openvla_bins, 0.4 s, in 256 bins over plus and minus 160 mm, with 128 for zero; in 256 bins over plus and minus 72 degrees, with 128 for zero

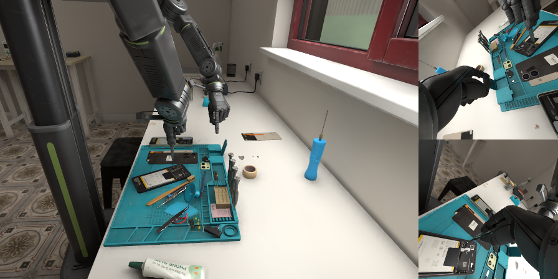R -113 9 706, -3 86 52, -14 -51 85, 2, tips 13 31 105, 20 46 105, 5 47 106, -8 34 52, -18 34 47. L 19 -51 849, -8 89 44, -38 -43 82, 0, tips 28 -65 79, 24 -89 104, 5 -33 54, -8 -32 49, -18 -31 46. Base. Camera 1180, 2 -89 -45

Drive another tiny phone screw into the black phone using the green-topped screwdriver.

127 128 129 127 152 141 0 128 128 128 128 128 128 128 128 128 128 128 128 128 128 128 128 128 128 128 128 128 0 128 128 128 128 128 128 128 128 128 128 128 128 128 128 128 128 128 128
